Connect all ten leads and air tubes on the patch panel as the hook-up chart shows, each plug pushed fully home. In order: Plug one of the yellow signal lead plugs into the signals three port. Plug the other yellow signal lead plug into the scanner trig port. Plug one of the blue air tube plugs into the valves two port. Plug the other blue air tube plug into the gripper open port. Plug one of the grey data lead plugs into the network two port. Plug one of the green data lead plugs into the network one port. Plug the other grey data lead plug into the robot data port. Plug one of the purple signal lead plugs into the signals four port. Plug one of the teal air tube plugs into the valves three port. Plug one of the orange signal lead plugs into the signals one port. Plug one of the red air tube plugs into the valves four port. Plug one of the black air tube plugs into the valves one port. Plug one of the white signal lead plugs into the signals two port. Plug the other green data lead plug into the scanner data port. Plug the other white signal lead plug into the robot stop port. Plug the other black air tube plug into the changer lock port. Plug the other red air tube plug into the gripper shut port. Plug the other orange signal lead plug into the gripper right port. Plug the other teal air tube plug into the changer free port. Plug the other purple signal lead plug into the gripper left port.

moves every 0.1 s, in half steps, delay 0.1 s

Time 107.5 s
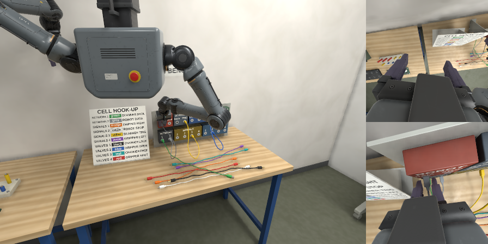C522 R462625552484585550595499532026e544582472 L328523527502599510600498499094e315458445

Re523482546
R500494494e516488528
R504476483e497504487
R520466483498504501500e479520447
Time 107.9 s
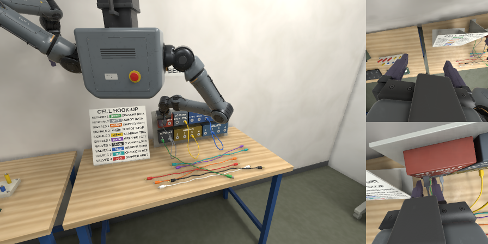C522 R462624551484585550595499532026e549578481 L329523527502599510600498499094e315458445

R548466498498510501500e458532423
R577472516500512500500e438536424
R593482526500512500500e438532445
R601492530499514498500e460520471
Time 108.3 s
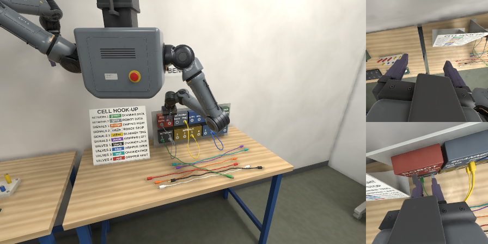C522 R472617551486585551596501527026e541584467 L328523527502599510600498499094e315458445

R604498530499514498500e507496496
R606500528499514498500e559468508
R609498526499516498500e568460500
R606496520500518500500e551464486
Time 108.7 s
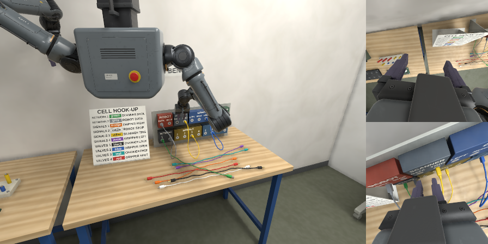C522 R498616559492585551599500515026e543582464 L329523527502599510600498499094e315458445

R604498511500520500500e538470473
R607498506502522499500
R607498499502522499500
R607498493500524500500
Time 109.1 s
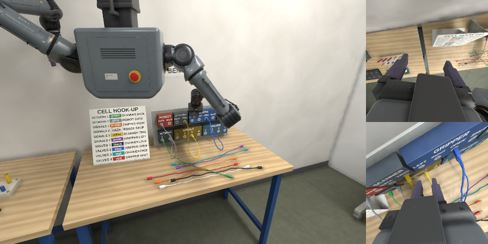C522 R522615561500585552600500499026e552575459 L329523527502599510600498499094e315458445

R609500489500526500500
R607500487500526497500
R606504486500524497500
R607506487500526500500
